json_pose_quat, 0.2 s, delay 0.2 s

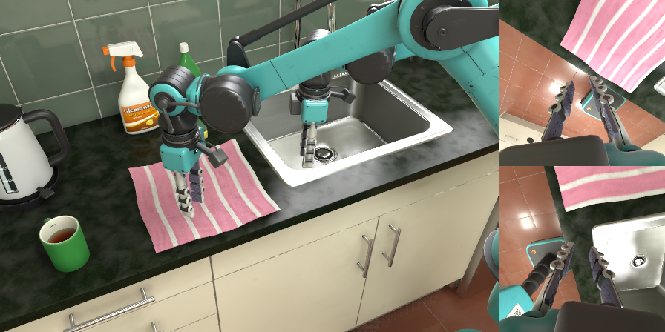R 488 367 1032, -1 5 -100, 92 -39 -3, 32. L 437 658 1054, -1 -1 -100, 71 -70 0, 32. Camera -224 806 1710, 70 -29 -65, -41 -91 -3
{"right": {"position": [0.488, 0.367, 1.032], "rotation": [0.024, -0.834, -0.551, -0.011], "gripper": 0.032}, "left": {"position": [0.437, 0.658, 1.054], "rotation": [0.003, 0.922, 0.387, -0.004], "gripper": 0.032}}

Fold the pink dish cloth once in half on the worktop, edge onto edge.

{"right": {"position": [0.466, 0.445, 0.981], "rotation": [0.033, -0.682, -0.730, -0.023]}, "left": {"position": [0.461, 0.729, 0.983], "rotation": [-0.001, 0.850, 0.527, -0.002]}}
